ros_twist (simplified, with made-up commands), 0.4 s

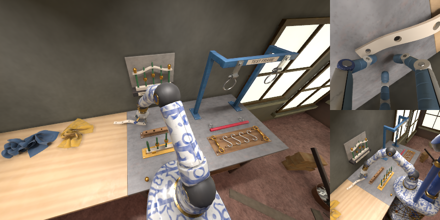R 624 170 25, 33 11 -94, 88 32 34, 40, tips 0 -28 146, 24 14 146, -24 14 146. Base. Camera 18 132 728, 67 -17 -72, -24 -97 0

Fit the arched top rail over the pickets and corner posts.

twist: {linear: {x: -0.028, y: 0.010, z: 0.028}, angular: {x: -0.02, y: 0.05, z: 0.00}}
gripper: {position: 0.061}
thumb: {thumb_x: 0.000, thumb_y: -0.025, thumb_z: 0.000}
index: {index_x: 0.013, index_y: 0.008, index_z: 0.000}
middle: {middle_x: -0.016, middle_y: 0.008, middle_z: 0.000}
cmd_vel: {linear: {x: 0.000, y: 0.000}, angular: {z: 0.000}}
